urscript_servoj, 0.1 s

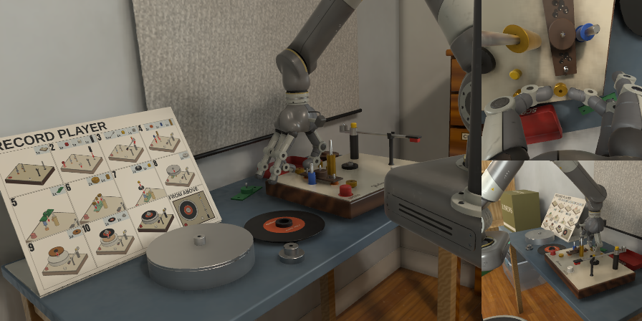R joints 6 33 22 103 -28 54 -91, 590 124 63, -1 4 -100, -17 98 4, 25, tips 0 -27 158, 30 99 174, 0 21 161, -30 103 173. Torso joints 630. Base. Camera -485 604 390, 93 -28 -24, -31 -95 -9
servoj([0.0981, 0.5794, 0.3909, 1.7979, -0.4877, 0.9450, -1.5966])
rq_move(212)
set_thumb([0.000, -0.027, 0.158])
set_index([0.030, 0.099, 0.174])
set_middle([0.000, 0.021, 0.161])
set_ring([-0.030, 0.103, 0.173])
set_torso([0.630])
set_base([0.000, 0.000, 0.0000])

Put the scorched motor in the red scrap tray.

rq_move(204)
set_thumb([0.000, -0.028, 0.158])
set_index([0.030, 0.118, 0.162])
set_middle([0.000, 0.026, 0.161])
set_ring([-0.030, 0.119, 0.162])
set_base([0.000, 0.000, 0.0004])
